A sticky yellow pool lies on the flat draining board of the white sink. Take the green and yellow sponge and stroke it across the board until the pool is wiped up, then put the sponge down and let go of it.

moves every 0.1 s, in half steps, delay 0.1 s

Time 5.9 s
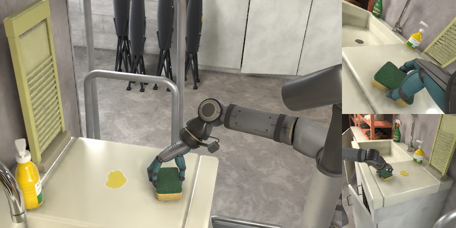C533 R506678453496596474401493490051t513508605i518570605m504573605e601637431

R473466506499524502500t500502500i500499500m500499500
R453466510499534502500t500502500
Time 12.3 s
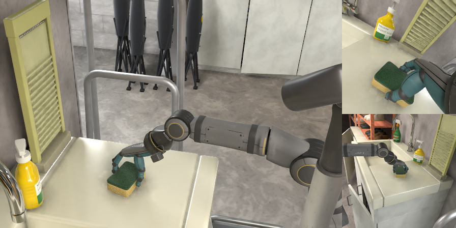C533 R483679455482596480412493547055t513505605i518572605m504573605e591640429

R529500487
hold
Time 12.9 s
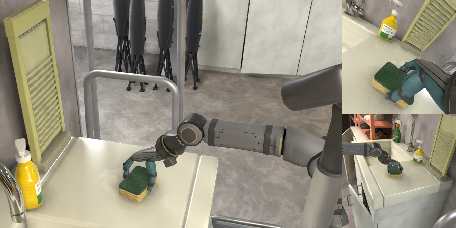C533 R487679453482596480412493547055t513505605i518572605m504573605e595639428

hold
hold
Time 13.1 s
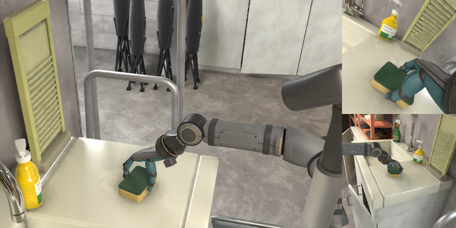C533 R487679452482596480412493547055t513505605i518572605m504573605e595639428

hold
R492500509
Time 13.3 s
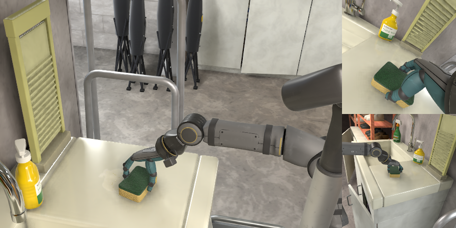C533 R487679452482596480412493547055t513505605i518572605m504573605e595639428

R477500515
R458500527
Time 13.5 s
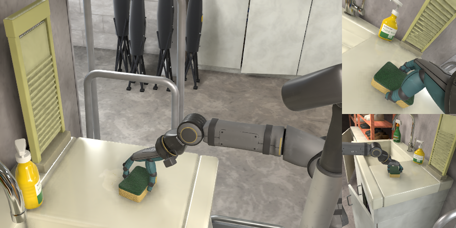C533 R487679453482596480412493547055t513505605i518572605m504573605e593639428

R445500533
R436500538
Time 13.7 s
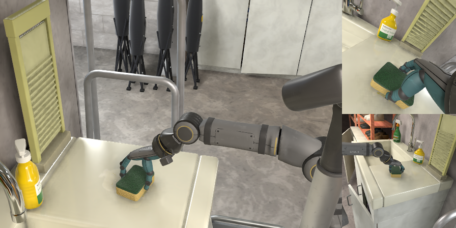C533 R483679455482596480412493547055t513505605i518572605m504573605e588641430

R434500539
R435500541
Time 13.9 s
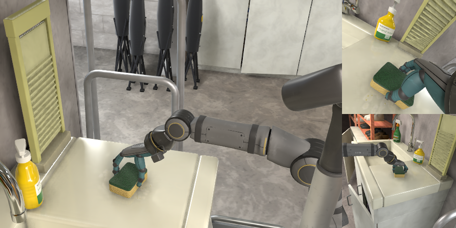C533 R477679458483596480412494547055t513505605i518572605m504573605e582645432

R440500537
R459500525
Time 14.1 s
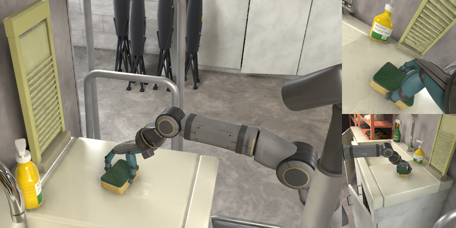C533 R472679461483596480412494547055t513505605i518572605m504573605e576650435

R483500512
R512500492
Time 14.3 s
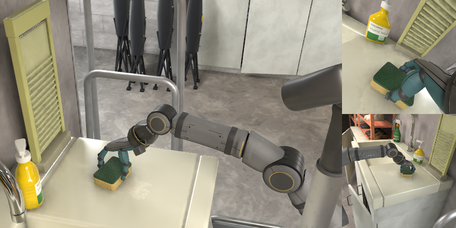C533 R468679463483596480412494547055t513505605i518572605m504573605e572654436

R533500477
R546500467
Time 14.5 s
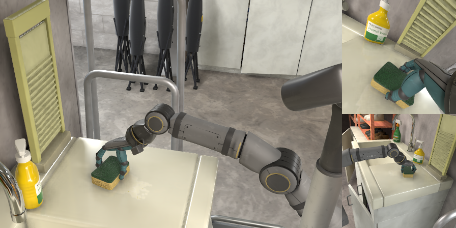C533 R469679463482596480412493547055t513505605i518572605m504573605e575651435

R548500466
R531500478
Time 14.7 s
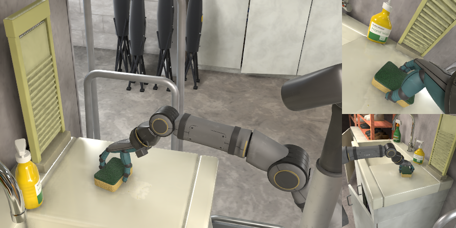C533 R473679460482596480412493547055t513505605i518572605m504573605e580647433

R506500494
R478500511
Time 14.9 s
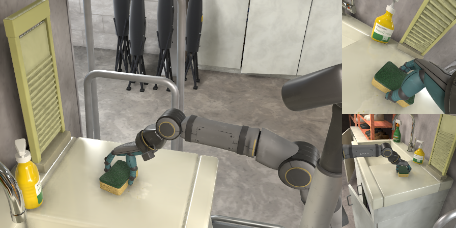C533 R475679458482596480412493547055t513505605i518572605m504573605e582645432

R459498523
R452500527
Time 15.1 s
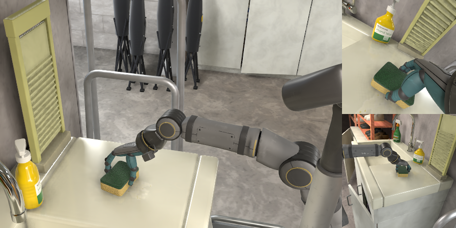C533 R473679458482596480412493547055t513505605i518572605m504573605e578648433

R458500525
R483500513
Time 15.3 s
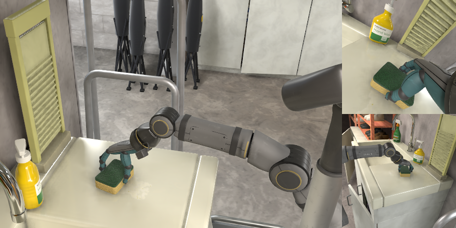C533 R469679461482596480412494547055t513505605i518572605m504573605e573653435

R510498499
R537498485e542458475
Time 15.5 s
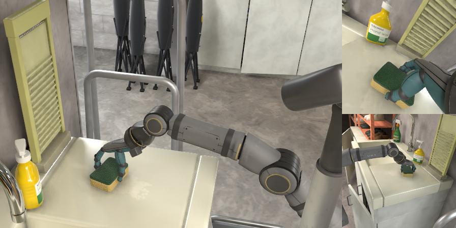C533 R467679462483596480412494547055t513505605i518572605m504573605e573653436

R553498475
R565498472
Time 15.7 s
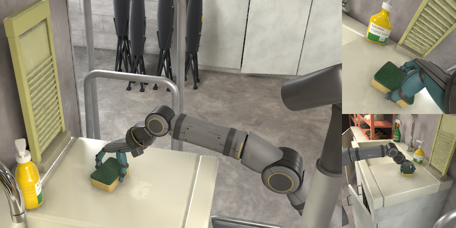C533 R470679460482596480412493547055t513505605i518572605m504573605e577649433

R568500471
R568500471
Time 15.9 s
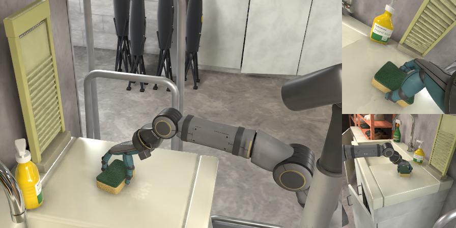C533 R475679458482596480412493547055t513505605i518572605m504573605e583644431

R566500469
R557500474
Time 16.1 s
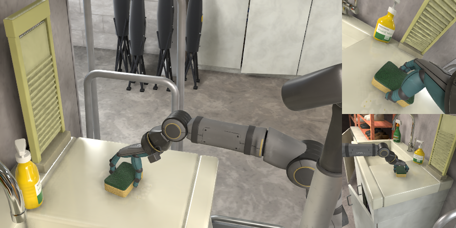C533 R481679455482596480412493547055t513505605i518572605m504573605e589641429

R548500479
R530500489
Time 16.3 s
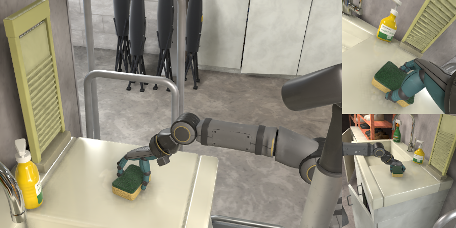C533 R485679453482596480412493547055t513505605i518572605m504573605e594639427

hold
hold
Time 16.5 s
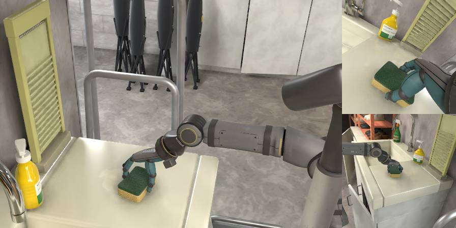C533 R488679452482596480412493547055t513505605i518572605m504573605e595638427

hold
hold
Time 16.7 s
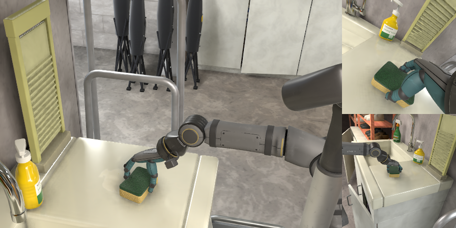C533 R488679452482596480412493547055t513505605i518572605m504573605e595638427

hold
hold
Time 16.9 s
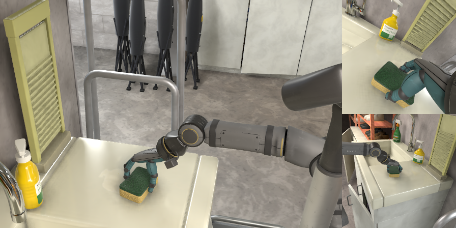C533 R488679452482596480412493547055t513505605i518572605m504573605e595638427

hold
hold
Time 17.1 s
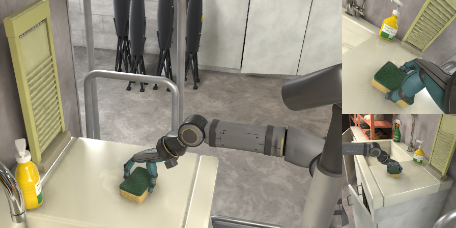C533 R488679452482596480412493547055t513505605i518572605m504573605e595638427

R506490500
R515482502
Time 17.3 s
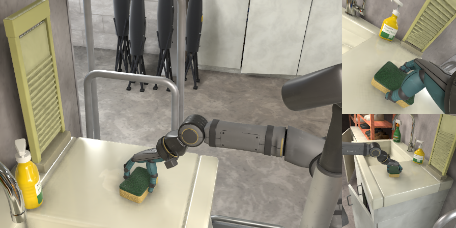C533 R488679452482596480412493547055t513505605i518572605m504573605e595638427

R532472503
R550468506
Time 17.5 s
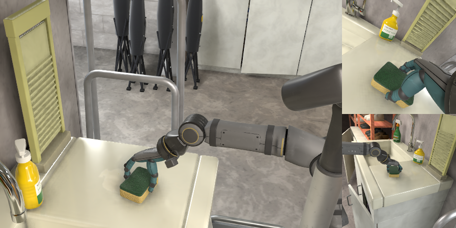C533 R489678452482596480412493547055t513505605i518572605m504573605e597638427

R561476507
R562490506
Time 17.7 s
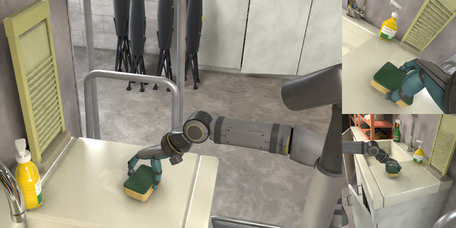C533 R493675452482596480412493547055t513505605i518572605m504573605e601636426

R554506505
R541516504m500499500
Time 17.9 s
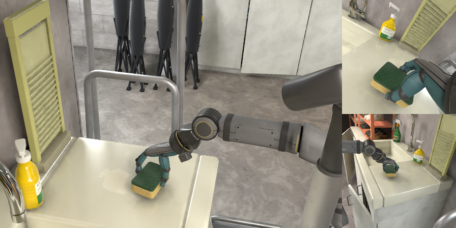C533 R498675452482596480412493547055t513505605i518572605m504573605e606635425

R528520504t500499501i500502501m500502500
R520522504t500492501i500509501m500509500
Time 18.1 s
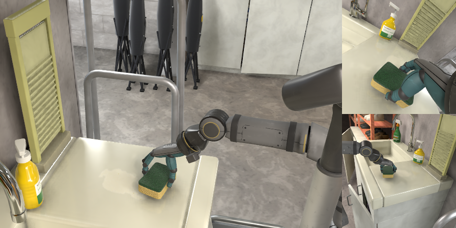C533 R501676452482596480412493547055t513505605i518572605m504573605e608635425

R511514503t500489500i500513500m500512500
Rt500491499i500511499m500510500
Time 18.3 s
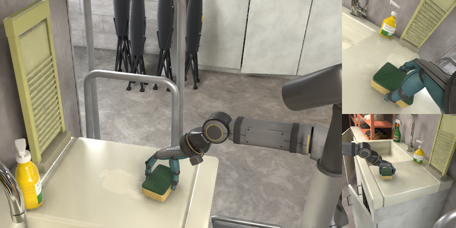C533 R503678453482596480412493547067t512499606i518578606m504579606e609635424

hold
hold
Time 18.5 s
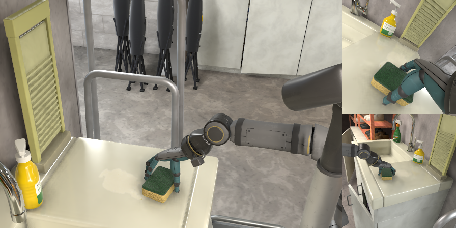C533 R503679453482596480412493547080t512493604i518586605m504585606e609635424

hold
hold
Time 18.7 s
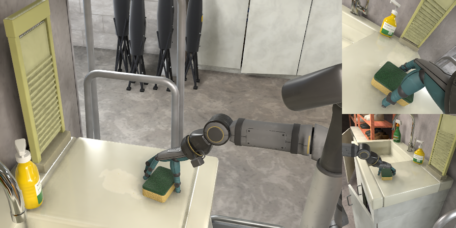C533 R503679453482596480412493547081t512492604i518587605m504586606e609635424

hold
hold
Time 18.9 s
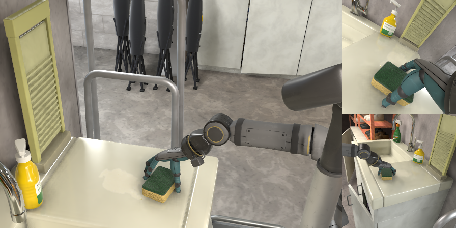C533 R503679453482596480412493547081t512492604i518587605m504586606e609635424

R503492503t500498499i500502499m500503499
R504484505t500497499
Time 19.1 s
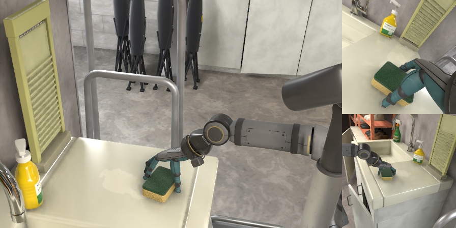C533 R503679453482596480412493547081t512492604i518587605m504587606e609635424

R506466506
R507452508i500503499m500501500
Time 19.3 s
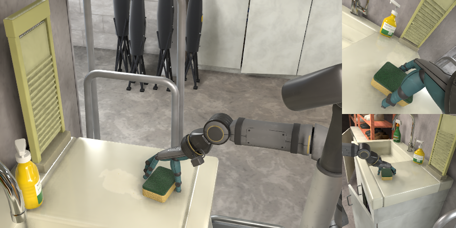C533 R503677453482596480412493547081t512490603i518586605m503589605e609635424

R511436507
R518430505
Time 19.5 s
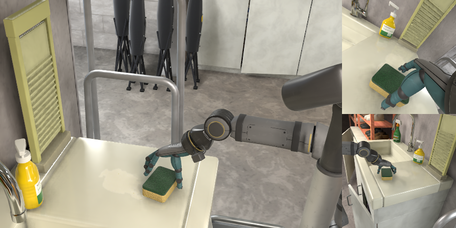C533 R503673453482596480412493547081t512489603i518586605m503589605e609635424

R531424499
R541424492
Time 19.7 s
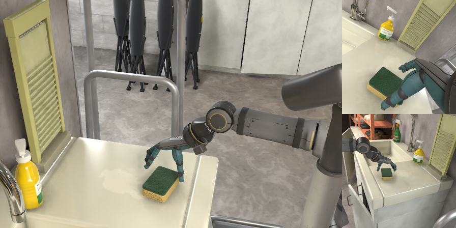C533 R505667454482596480412493547081t512489603i518588605m503590605e610635424

R545430489
R542442487
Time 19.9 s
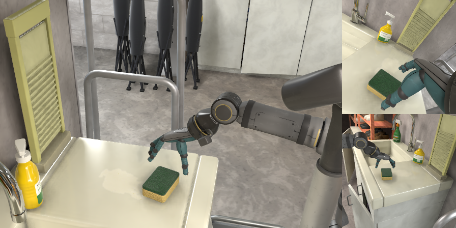C533 R508661453482596480412493547081t512489603i518588605m503590605e613635423

R533458490
R523472493
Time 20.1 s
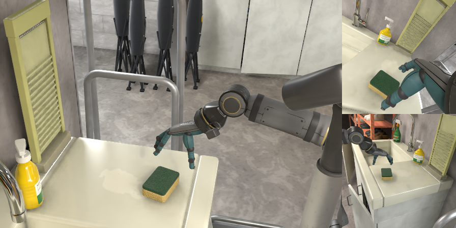C533 R511656452482596480412493547081t512489603i518588605m503590605e615635423

hold
R506492500
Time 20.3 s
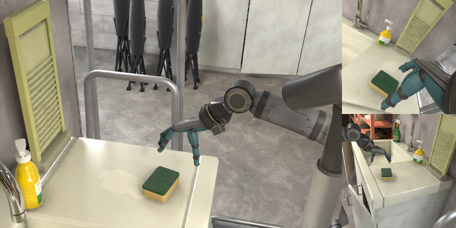C533 R513654451482596480412493547081t512489603i518588605m503590605e616635423

hold
hold
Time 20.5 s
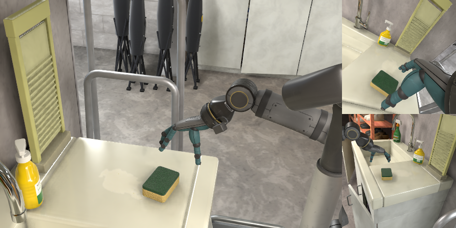C533 R513654451482596480412493547081t512489603i518588605m503590605e616635423

hold
hold
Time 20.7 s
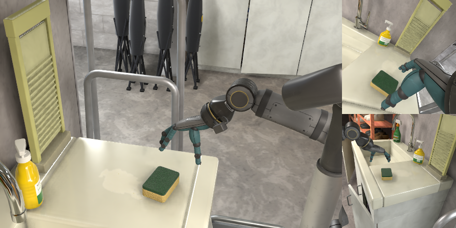C533 R513654451482596480412493547081t512489603i518588605m503590605e616635423

hold
hold
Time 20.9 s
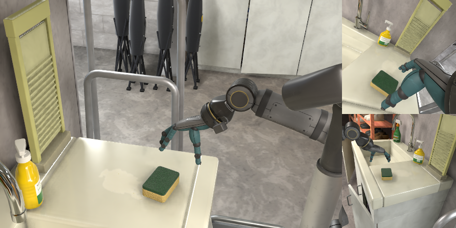C533 R513654451482596480412493547081t512489603i518588605m503590605e616635423

hold
hold
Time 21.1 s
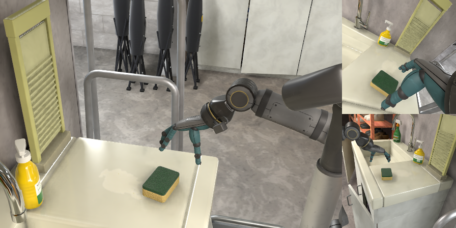C533 R513654451482596480412493547081t512489603i518588605m503590605e616635423

hold
hold
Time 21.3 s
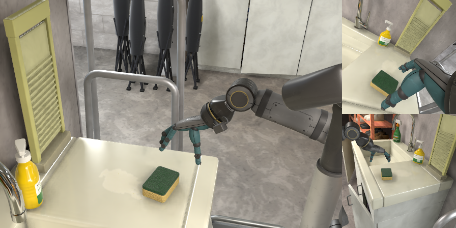C533 R513654451482596480412493547081t512489603i518588605m503590605e616635423

hold
hold
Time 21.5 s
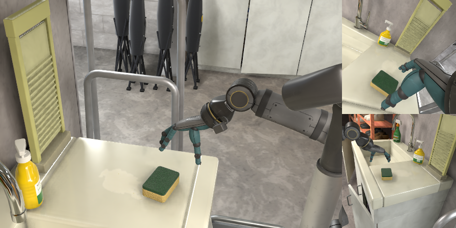C533 R513654451482596480412493547081t512489603i518588605m503590605e616635423

hold
hold
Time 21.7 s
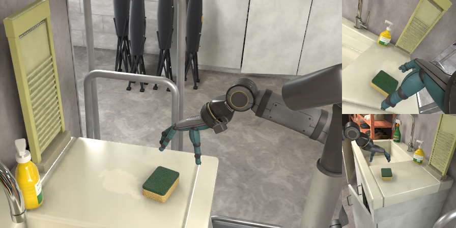C533 R513654451482596480412493547081t512489603i518588605m503590605e616635423

hold
hold
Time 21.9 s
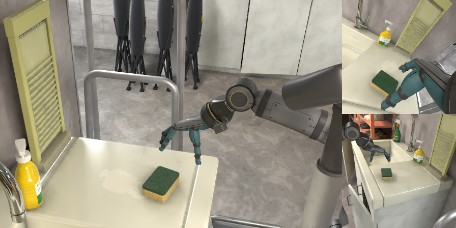C533 R513654451482596480412493547081t512489603i518588605m503590605e616635423

hold
hold
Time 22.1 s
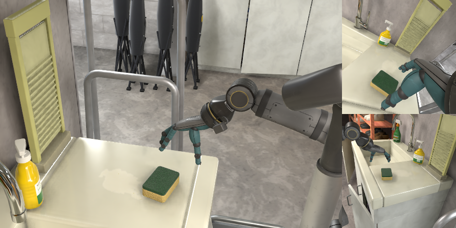C533 R513654451482596480412493547081t512489603i518588605m503590605e616635423

hold
hold
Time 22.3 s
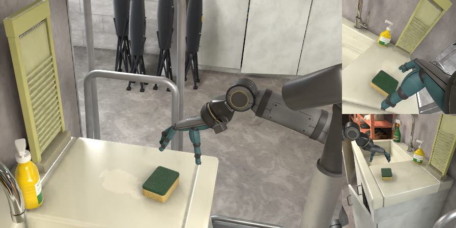C533 R513654451482596480412493547081t512489603i518588605m503590605e616635423

hold
hold
